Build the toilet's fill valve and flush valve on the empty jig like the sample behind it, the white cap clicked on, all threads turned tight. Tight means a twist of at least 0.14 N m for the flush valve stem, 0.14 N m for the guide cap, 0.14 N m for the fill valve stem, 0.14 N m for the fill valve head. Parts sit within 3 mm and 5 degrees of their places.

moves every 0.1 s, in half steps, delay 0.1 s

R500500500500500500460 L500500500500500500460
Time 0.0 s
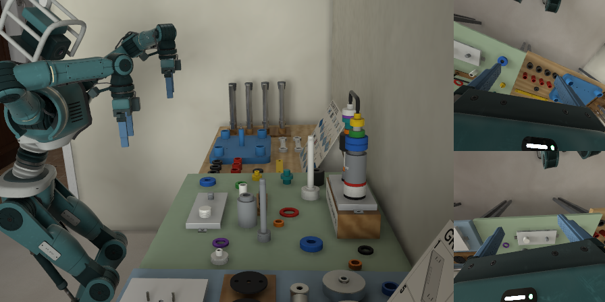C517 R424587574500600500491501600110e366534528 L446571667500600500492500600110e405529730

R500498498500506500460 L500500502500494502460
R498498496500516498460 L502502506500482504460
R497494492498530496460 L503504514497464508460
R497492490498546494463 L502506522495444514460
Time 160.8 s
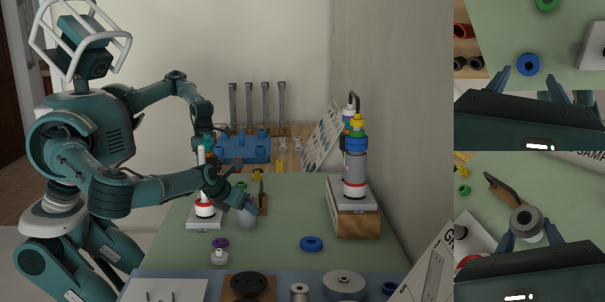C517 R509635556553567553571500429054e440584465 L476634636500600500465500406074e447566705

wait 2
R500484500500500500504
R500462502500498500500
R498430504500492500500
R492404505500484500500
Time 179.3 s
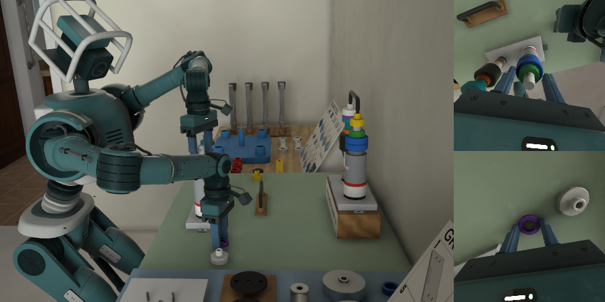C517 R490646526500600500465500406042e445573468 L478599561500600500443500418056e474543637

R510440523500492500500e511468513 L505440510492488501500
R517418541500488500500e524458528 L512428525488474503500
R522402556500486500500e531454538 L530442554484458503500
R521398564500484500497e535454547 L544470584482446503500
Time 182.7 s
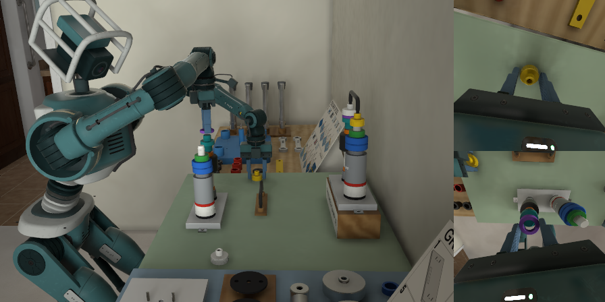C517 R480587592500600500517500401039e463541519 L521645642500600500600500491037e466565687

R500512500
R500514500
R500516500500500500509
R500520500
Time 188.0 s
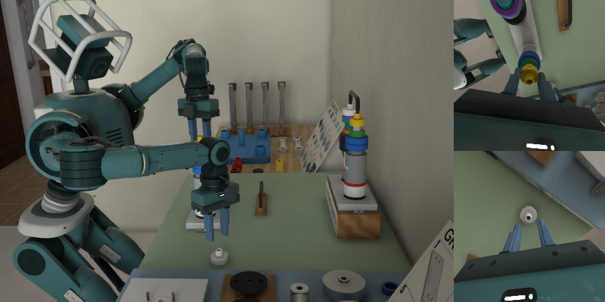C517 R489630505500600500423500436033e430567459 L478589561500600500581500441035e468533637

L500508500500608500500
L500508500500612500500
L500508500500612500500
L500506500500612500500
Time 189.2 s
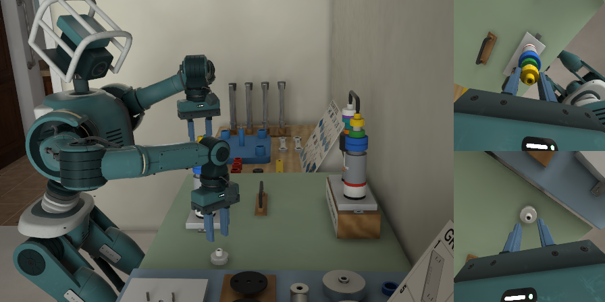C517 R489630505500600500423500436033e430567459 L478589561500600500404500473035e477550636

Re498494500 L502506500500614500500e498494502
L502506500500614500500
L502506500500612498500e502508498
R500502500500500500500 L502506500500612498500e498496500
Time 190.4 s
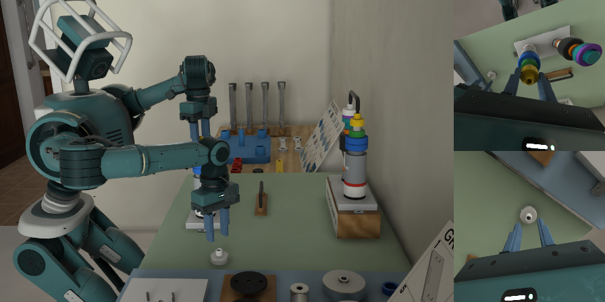C517 R489630505500600500423500436033e430566459 L478590561500600500565500576035e477550635

L500506500500568500500
L500504500500526500500
hold
hold
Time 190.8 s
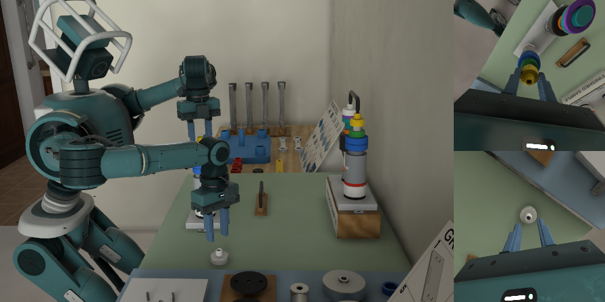C517 R489630505500600500423500436033e430566459 L478590561500600500594500535035e477552635

L500500500
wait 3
L500500500500500500510
hold
hold
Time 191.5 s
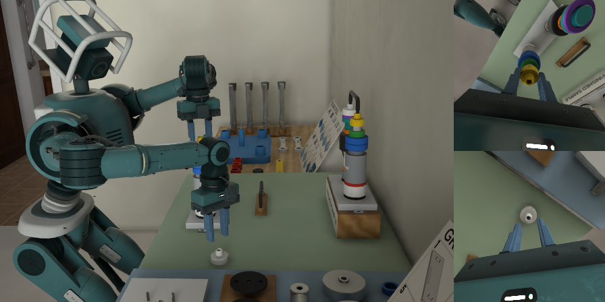C517 R489630505500600500423500436033e430566459 L478590561500600500594500535039e477553635

hold
L500500500500484500500
L500502500500440500500
L500504500500402500500
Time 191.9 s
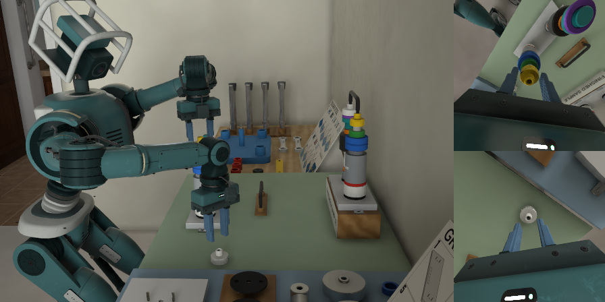C517 R489630505500600500423500436033e430566459 L478590561500600500592500539045e477552635

L500502500500386500500
L500500500500382502500e492476505
L500498500500384500500
L500498500500384500500
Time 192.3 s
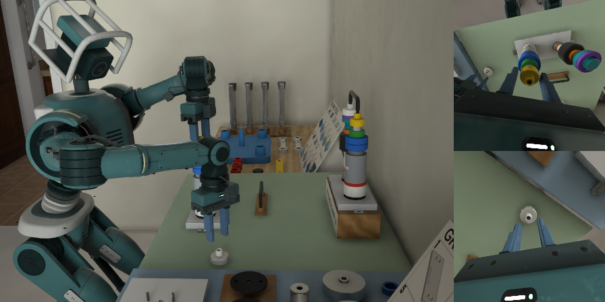C517 R489630505500600500423500436033e430566459 L478590561500600500538500592045e476549636

L500500500498384500500
L502500500498384500500e488472505
L500500500500382502500
L500498500500384502500
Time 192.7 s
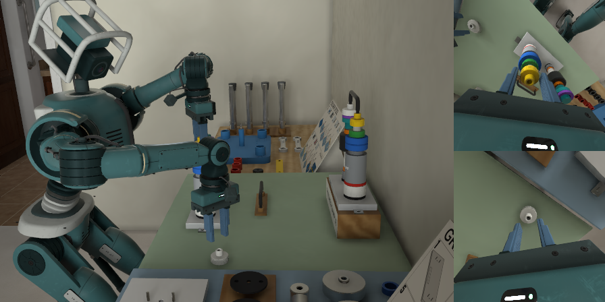C517 R489630505500600500423500436033e430566459 L478590561500600500465500594045e474543637

L500500500500384500500
L500500500500382500500e480466501
L498500500500382500500
L500498500500384500500
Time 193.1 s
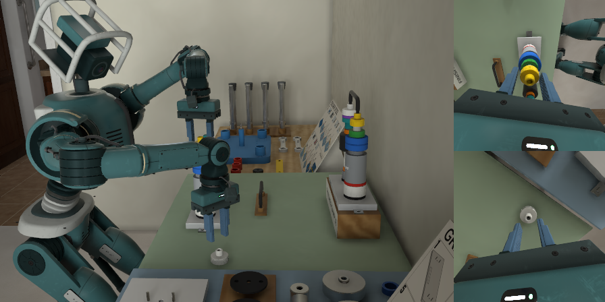C517 R489630505500600500423500436033e430566459 L478590561500600500403500524045e471537637

L500500500500384500500
L500500500500384500500
L498500500500384502500e472464494
L498500500500384502500
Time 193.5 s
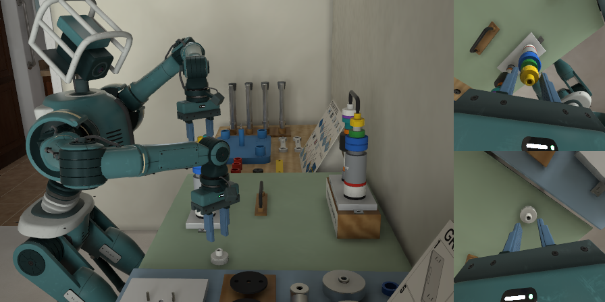C517 R489630505500600500423500436033e430566459 L478590561500600500418500443045e466531636

L500498500500384500500
L500500500500384500500
L500500500500382500500
L500500500500384500500
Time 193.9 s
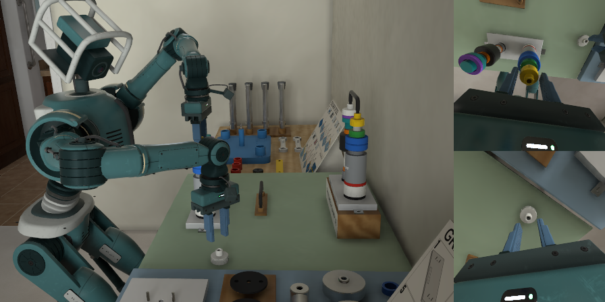C517 R489630505500600500423500436033e430566459 L478590561500600500490500401045e460524634

L500500500500384502500e461466479
L498500500500384502500
L498498498500384500500
L500500500500402500500
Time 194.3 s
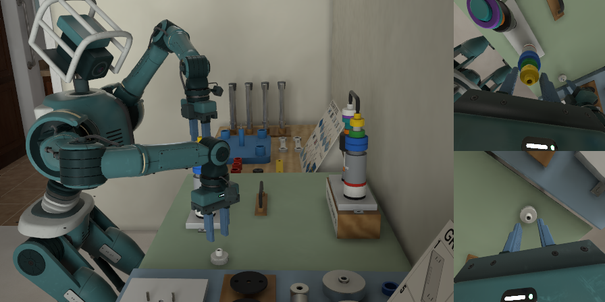C517 R489630505500600500423500436033e430566459 L478590561500600500569500428045e452517630

L500500500500444502500
L500500500500484502484
hold
hold
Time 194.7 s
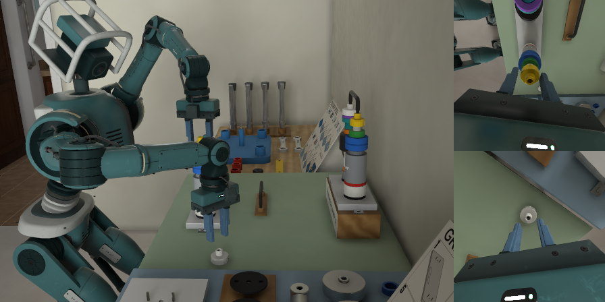C517 R489630505500600500423500436033e430566459 L478590561500600499594500466040e448514628

hold
hold
hold
L500500502500518500500
L500500502500564498500
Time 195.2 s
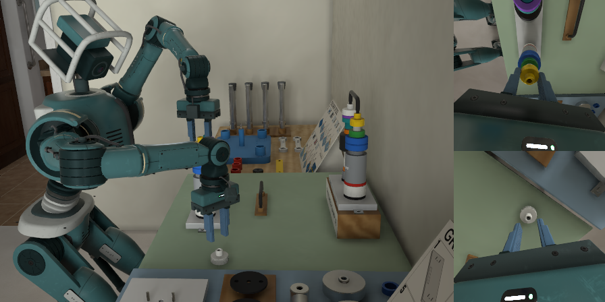C517 R489630505500600500423500436033e430566459 L478590561500600499593500464035e448514628

L500500500500602498500
L500500500500616498500
L500500500500618498500
L502502500500620498500
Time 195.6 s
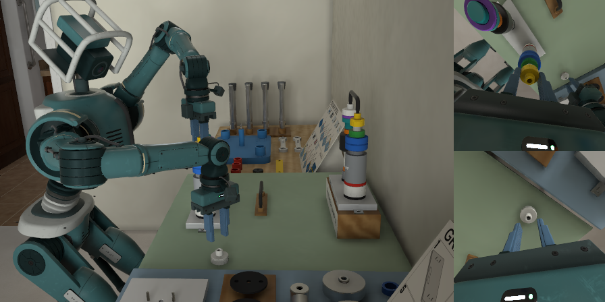C517 R489630505500600500423500436033e430566459 L478590561500600500546500411035e454518631

L502502500498620498500e531530516
L502502500498620500500
L502502498498620500500
L502502498498618500500
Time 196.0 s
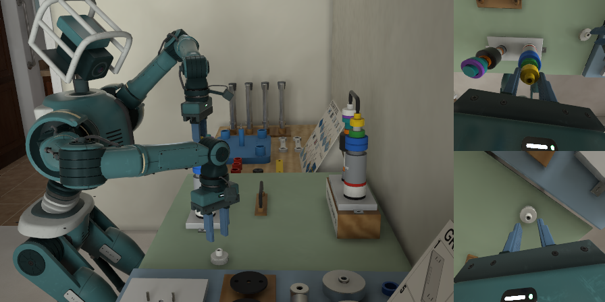C517 R489630505500600500423500436033e430566459 L478590561500600501460500408035e462525635

L502502498498618500500
L502502498498620500500e524530506
L502502496498620500500
L500502496498620500500
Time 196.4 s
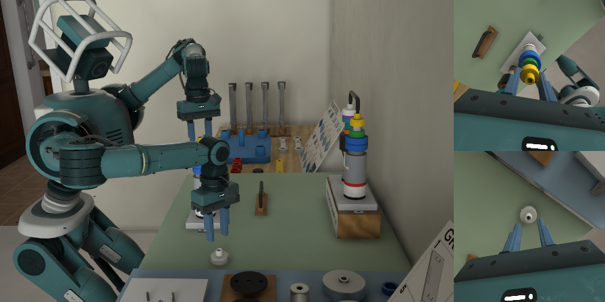C517 R489630505500600500423500436033e430566459 L478590562500600501404500472035e468533637

L500502496498618500500
L500502496498620500500
L500502496498620500500e514526501
L498502498498620500500
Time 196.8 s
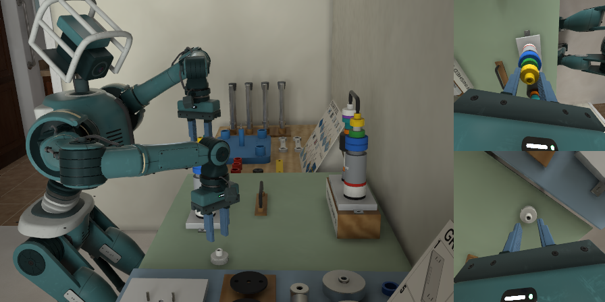C517 R489630505500600500423500436033e430566459 L478590562500600500417500556035e472540637

L498502498500620500500
L498502498500620500500
L498502498500620500500
L498502498500620500500
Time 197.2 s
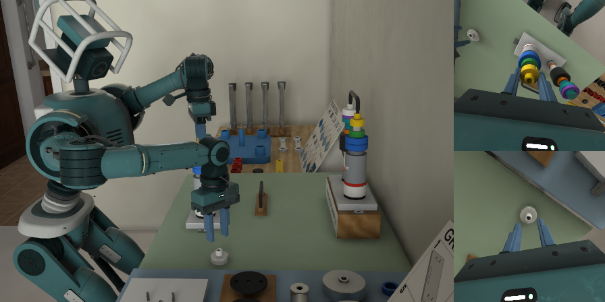C517 R489630505500600500423500436033e430566459 L478590561500600500490500599035e475545637

L498502500500620500500e508520499
L498504500500620500500
L498504500500620500500
L498504502500620500500
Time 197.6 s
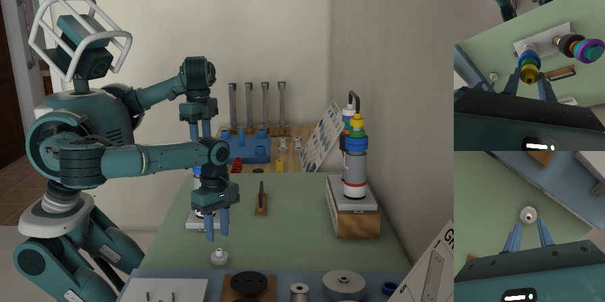C517 R489630505500600500423500436033e430566459 L478590561500600500570500571035e477550636

L498504502500602500500
L500504502500558500500
hold
hold
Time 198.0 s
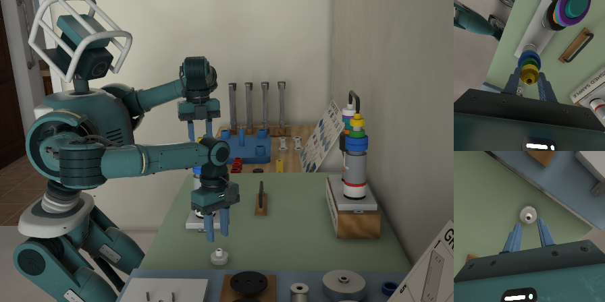C517 R489630505500600500423500436033e430566459 L478590561500600499598500520035e478554635

L500500500500500500500
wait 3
L500500502500500500510
L500500500500500500509
hold
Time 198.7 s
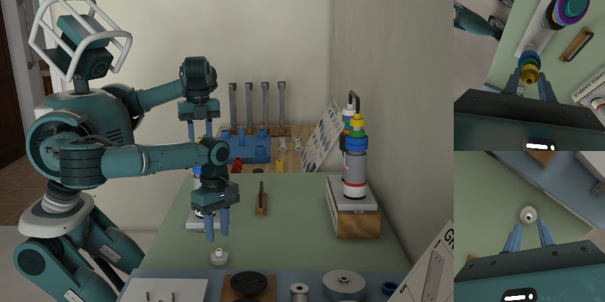C517 R489630505500600500423500436033e430566459 L478590561500600500598500520039e478554635

L500500500
hold
L500500502500468500500
L500502502500420500500
L500502502500390500500
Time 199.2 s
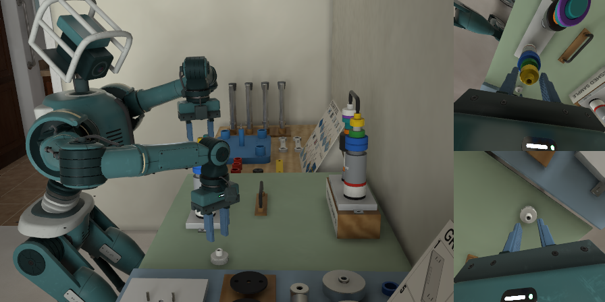C517 R489630505500600500423500436033e430566459 L478590561500600500596500528044e478554635

L500502500500382502500
L500500500500382502500
L500500500500382500500e490472503
L500500500500380500500
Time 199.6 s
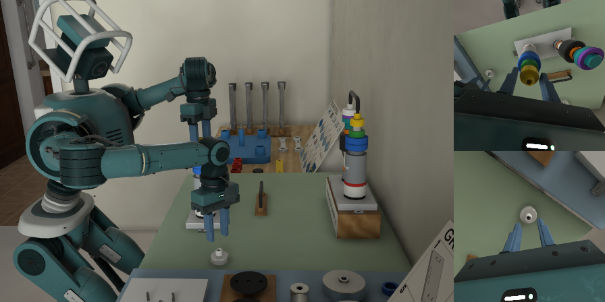C517 R489630505500600500423500436033e430566459 L478591561500600500544500590044e477551636

L500498500500380500500
L500498500500380502500
L500500500500380502500
L500500500500380500500e486468503
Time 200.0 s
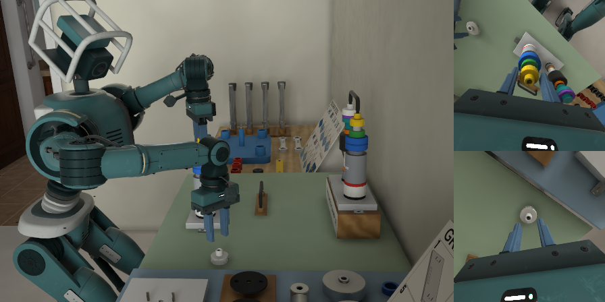C517 R489630505500600500423500436033e430566459 L478591561500600500458500591044e475545636

L500500500500380500500
L498500500500382500500
L500500500500382500500
L500500500500380500500e480466499
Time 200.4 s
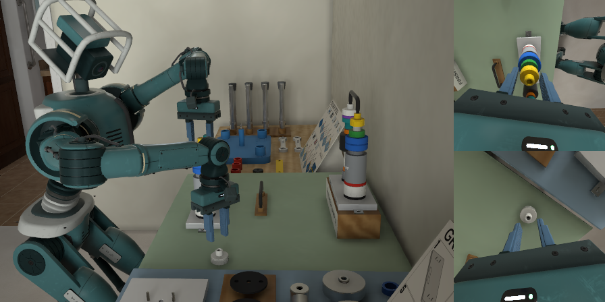C517 R489630505500600500423500436033e430566459 L478591561500600500403500526044e472539637

L500500500500380500500
L500498500500380500500
L500500500500380500500
L500500500500380500500e472466494
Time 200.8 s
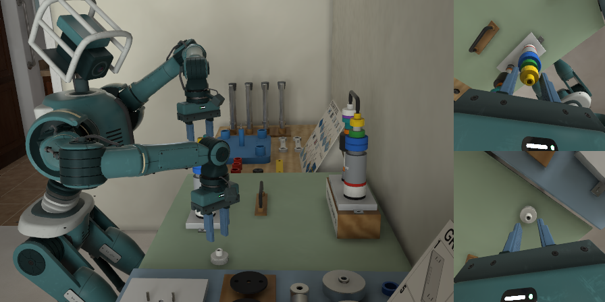C517 R489630505500600500423500436033e430566459 L478591561500600500419500442044e468532636

L498500500500382500500
L498498498500380500500
L500500500500382502500
L500500500500382502500e467466487
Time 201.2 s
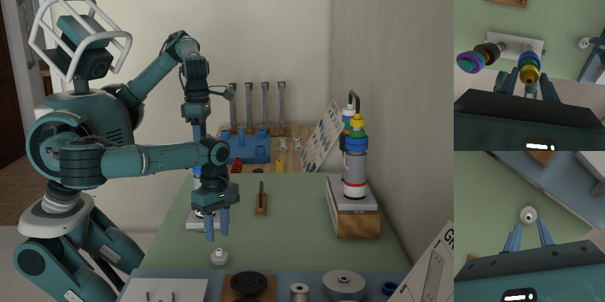C517 R489630505500600500423500436033e430566459 L478591561500600500482500402044e462525635

L500500500500382500500
L498498500500382500500
L498500500500380500500
L500500500500412500500
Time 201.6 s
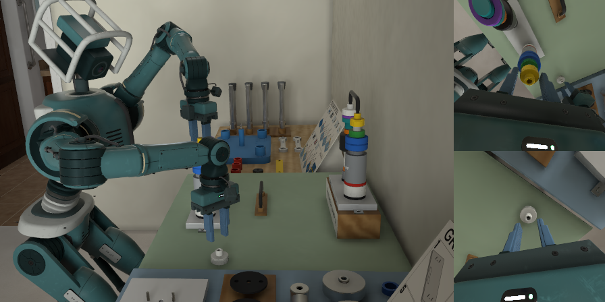C517 R489630505500600500423500436033e430566459 L478591561500600500573500431044e454518631

L500500500500458500485
hold
hold
hold
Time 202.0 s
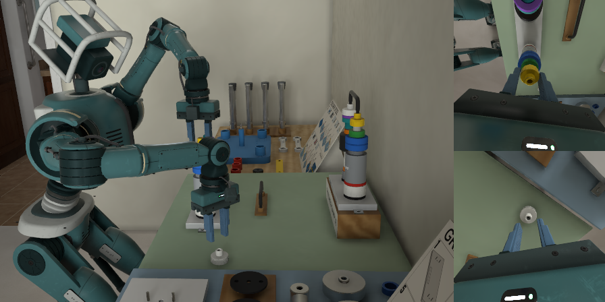C517 R489630505500600500423500436033e430566459 L478591561501600500594499466036e451516629

hold
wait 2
L500500500500532500500
L500500500500578500500
L500500500500610500500
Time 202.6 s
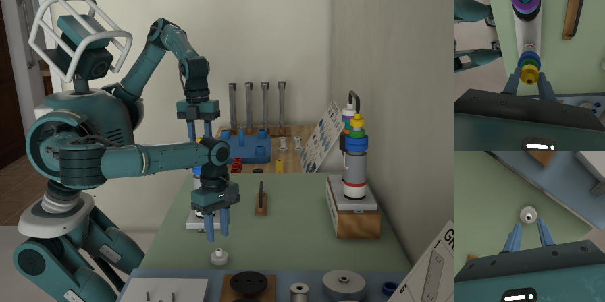C517 R489630505500600500423500436033e430566459 L478591561501600500591499458035e452516630

L500500500500618500500e535528517
L500500500500620500500
L500500500500620498500
L502500500500620498500
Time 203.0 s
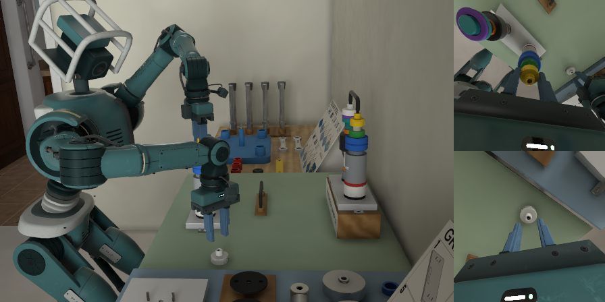C517 R489630505500600500423500436033e430566459 L478591561500600500530500404035e459522634

L502500500500618500500
L502502500500620500500
L502502498500620500500e524530506
L500502498498620500500
